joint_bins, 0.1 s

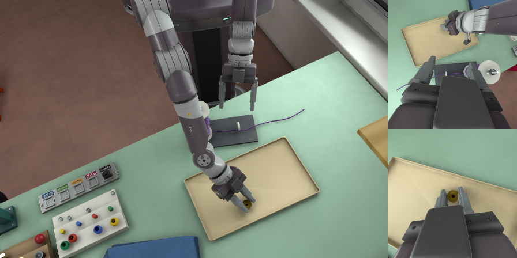R joints -15 94 10 40 -79 -21 55, 648 46 24, 49 50 -71, 71 -70 1, 29. L joints -26 -12 83 96 17 -28 -5, 402 53 211, 63 -16 -76, -24 -97 1, 80. Torso joints 802. Base. Camera 972 -35 1089, -50 -5 -87, 9 99 -11

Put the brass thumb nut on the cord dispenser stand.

128 123 132 130 131 128 125 70 128 128 128 128 128 128 128 217 128 128 128 128
